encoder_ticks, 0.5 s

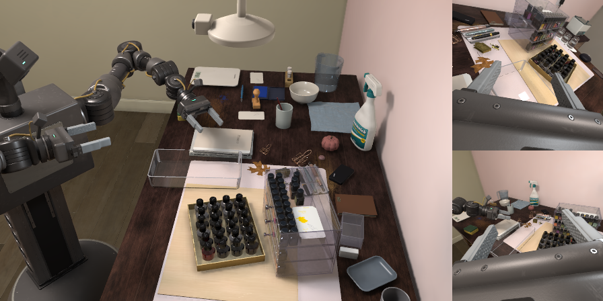R joints 88 13 -38 130 -61 -20 -68, 389 99 389, 20 98 -8, 97 -18 18, 110. L joints 88 133 -83 142 -22 -4 -73, 338 531 184, 94 -6 -33, 0 -99 17, 86. Torso joints 568. Camera 1289 -299 1049, -57 55 -61, 69 72 -1
3046,2196,1610,3526,1349,1818,1272,110,3050,3557,1098,3662,1797,2004,1214,86,568

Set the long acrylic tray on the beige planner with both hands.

2926,2100,1488,3595,1351,1637,1256,56,2876,3483,1276,3579,1657,2018,1473,34,568
